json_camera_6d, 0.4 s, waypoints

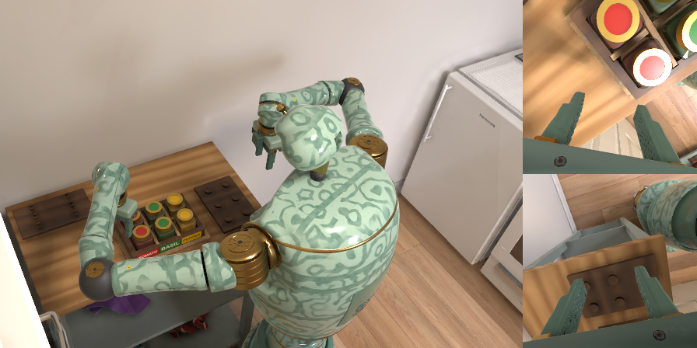R 8 -47 1743, -11 69 71, 48 66 -58, 57. L -396 151 1554, -9 69 72, 93 31 -18, 57. Base. Camera 2238, 10 -70 -71
{"right": {"position": [0.008, -0.047, 1.743], "rotation": [0.872, -0.279, 0.403, 0.478, 0.663, -0.576], "gripper": 0.057}, "left": {"position": [-0.396, 0.151, 1.554], "rotation": [0.344, -0.654, 0.674, 0.934, 0.311, -0.176], "gripper": 0.057}, "base": [0.000, 0.000, 0.000]}

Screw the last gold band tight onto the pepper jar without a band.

{"done": true}
